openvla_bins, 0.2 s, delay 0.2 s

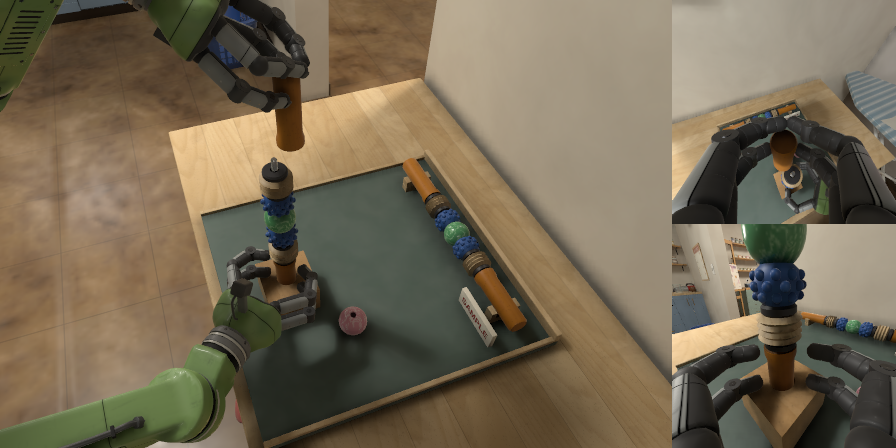R -73 64 789, 41 -59 69, 91 32 -27, 46, tips 18 -31 130, 18 31 131, -18 31 130, -18 -31 131. L -48 -158 558, 79 44 42, -8 76 -64, 0, tips 18 10 142, 18 -5 140, -18 -20 146, -18 20 146. Base. Camera 731, 1 -65 -76

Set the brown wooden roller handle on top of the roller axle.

129 128 128 128 128 128 92 128 128 128 128 128 128 128 128 128 128 128 128 128 128 128 128 128 128 0 128 128 128 128 128 128 128 128 128 128 128 128 128 128 128
